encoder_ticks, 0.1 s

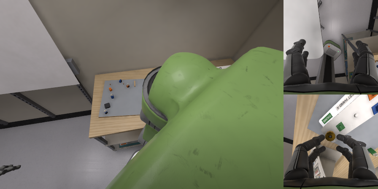R joints 91 -10 64 58 121 147 49, 71 -623 122, 0 0 -100, 94 -33 0, 30, tips 18 -22 147, 18 23 147, -18 23 146, -18 -23 146. L joints 16 -3 77 43 110 160 -145, 515 322 202, 0 0 -100, 52 -85 0, 126, tips 18 74 147, 18 -74 147, -18 -74 147, -18 74 147. Torso joints 801. Base. Head -56 55. Camera 72 -61 777, 32 -47 -82, -83 -56 0
3088,1935,2778,2707,3425,3716,2607,30,18,-22,147,18,23,147,-18,23,146,-18,-23,146,2232,2013,2921,2543,3298,3865,396,126,18,74,147,18,-74,147,-18,-74,147,-18,74,147,801,0,0,2048,1410,2674

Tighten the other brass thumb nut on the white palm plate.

3089,1938,2765,2714,3430,3708,2622,8,18,-15,147,18,13,147,-18,13,146,-18,-14,146,2232,2014,2921,2543,3298,3865,397,126,18,74,147,18,-74,147,-18,-74,147,-18,74,147,801,0,0,2048,1411,2674
